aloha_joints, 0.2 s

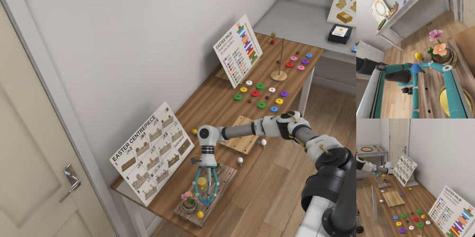R joints 53 48 -76 67 -54 82 -129, 465 -146 81, -37 72 -59, 49 -39 -78, 23, tips 0 -18 198, 15 9 199, -16 9 199. Torso joints 400. Base. Camera 21 509 1388, 45 -55 -70, -83 -55 -10
[0.917, 0.846, -1.334, 1.163, -0.940, 1.433, -2.253, 0.13, 0.000, -0.018, 0.198, 0.015, 0.009, 0.199, -0.016, 0.009, 0.199, 0.400, 0.000, 0.000, 0.000]

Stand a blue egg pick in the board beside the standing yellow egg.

[0.920, 0.833, -1.341, 1.140, -0.939, 1.446, -2.248, 0.05, 0.000, -0.011, 0.197, 0.006, 0.003, 0.195, -0.006, 0.004, 0.196, 0.400, 0.000, 0.000, 0.000]
